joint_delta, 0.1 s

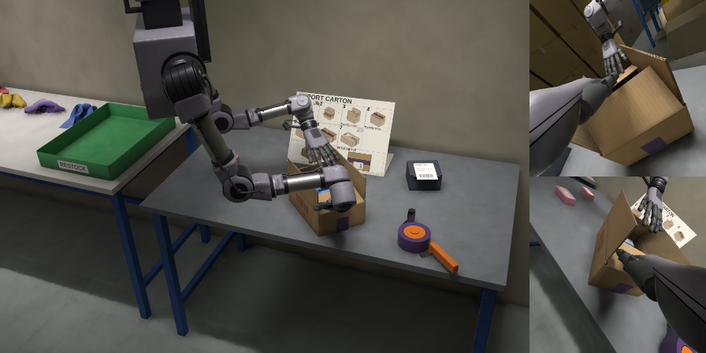R joints 14 4 78 43 -87 -83, 466 -192 871, 1 4 -100, 14 99 4, 29, tips 56 104 75, 30 141 100, 5 154 101, -20 145 97, -44 122 86. L joints 11 -1 89 45 -87 -74, 469 122 918, 4 -17 -98, -23 96 -18, 28, tips 55 -104 75, 30 -140 101, 5 -153 102, -20 -145 98, -45 -123 84. Torso joints 623. Base. Camera 96 -1680 2043, 8 84 -54, 99 -14 -7

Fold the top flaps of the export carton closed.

R500498498486500502496t500500500i500501496m500491510r500500500l500500500 L518471416555568443501t500500500i501497496m500500500r500500500l500500500
